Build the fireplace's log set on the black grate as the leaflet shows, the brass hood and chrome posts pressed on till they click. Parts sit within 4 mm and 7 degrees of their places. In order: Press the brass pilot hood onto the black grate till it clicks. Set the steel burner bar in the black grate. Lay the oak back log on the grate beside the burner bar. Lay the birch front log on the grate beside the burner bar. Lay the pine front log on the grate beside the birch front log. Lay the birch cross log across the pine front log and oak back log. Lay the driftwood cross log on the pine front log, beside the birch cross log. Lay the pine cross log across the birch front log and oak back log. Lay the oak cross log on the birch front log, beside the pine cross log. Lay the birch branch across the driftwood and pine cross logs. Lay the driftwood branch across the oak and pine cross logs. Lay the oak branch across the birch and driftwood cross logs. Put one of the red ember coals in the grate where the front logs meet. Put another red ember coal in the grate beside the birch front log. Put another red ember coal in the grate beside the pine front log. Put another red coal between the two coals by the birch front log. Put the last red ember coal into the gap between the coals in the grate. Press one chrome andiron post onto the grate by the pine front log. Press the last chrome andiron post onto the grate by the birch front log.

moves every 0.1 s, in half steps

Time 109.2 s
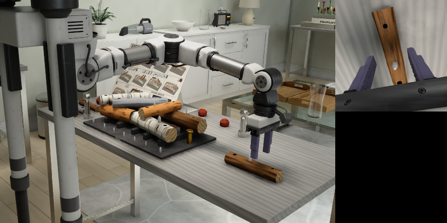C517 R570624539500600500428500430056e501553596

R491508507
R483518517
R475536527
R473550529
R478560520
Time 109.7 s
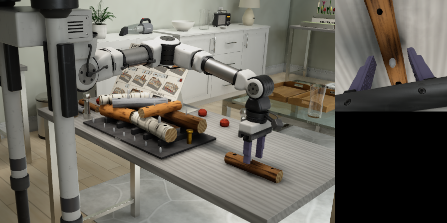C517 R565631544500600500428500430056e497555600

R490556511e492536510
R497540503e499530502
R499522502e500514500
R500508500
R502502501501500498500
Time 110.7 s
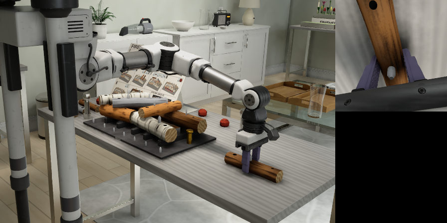C517 R565639545500600500428500430039e496560601

R500500500500500500461
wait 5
R497494503500498500500
R491484507499494502500
R483466517499488502500
R474450525500482500500
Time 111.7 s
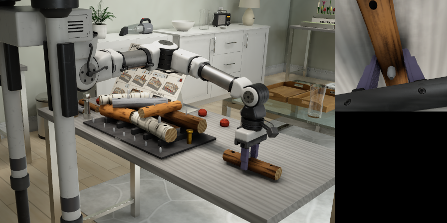C517 R563636546500600500431499427039e495559603

R464432534500474500500
R459418543500468500500
R455410548500466500500
R450408550500464500500
R447416553499462502500
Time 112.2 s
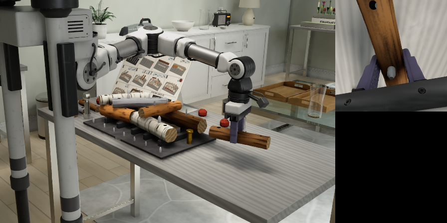C517 R553616557501600500453500412039e481547612

R443428558499458502500
R437446564499454502500
R430462571502448501500
R424480577502444501500
R422492582500442500500e392490529
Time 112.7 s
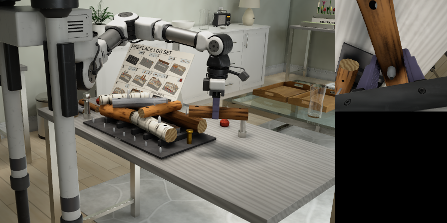C517 R536604573500600501492501400039e459537620

R419498584499442502500
R419498584499440502500
R417498583500440500500
R419500584500440500500
R424506577500446500500
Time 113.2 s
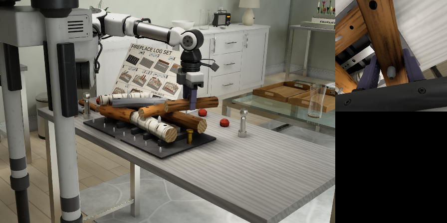C517 R516603594500600500543500410039e431535623

R433512567501452503500
R447516553502462501500
R462516540502472501500
R479516522500484500500
R490514509
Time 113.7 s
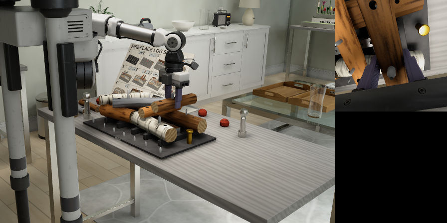C517 R504607606500600500568500427039e416535621

R497508503500498500500
R499502502
hold
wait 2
R500500500
R500504500
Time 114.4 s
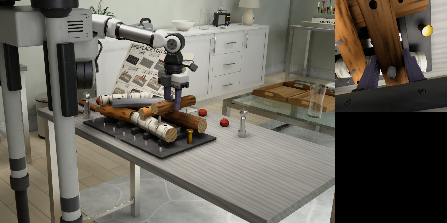C517 R504608606500600500569500427039e416536621

R500506500
R500508500
R500508500
R500508500
R500508500
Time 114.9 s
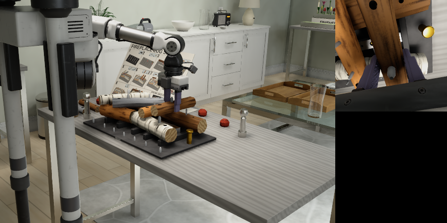C517 R504610606500600500569500427039e416537622

R500510500
R500512500
R500512500
R500510500
R500510500
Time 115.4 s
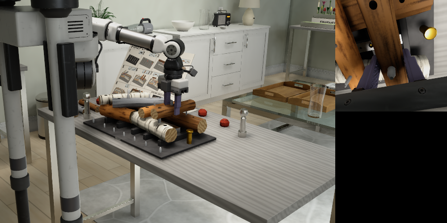C517 R504613606500600500569500427039e416538622

R500512500
R500512500
R500512500
R500512500
R500512500
